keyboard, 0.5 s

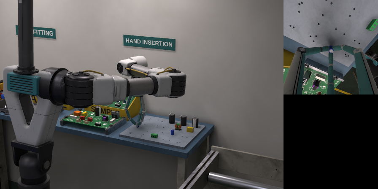R -21 763 1973, 0 100 0, -46 0 -89, 9, tips 0 -10 198, 10 7 198, -9 6 199. Base. Camera 1604, 0 30 95, 100 0 0

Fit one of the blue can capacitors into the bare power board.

> a87 r39 w4 z21
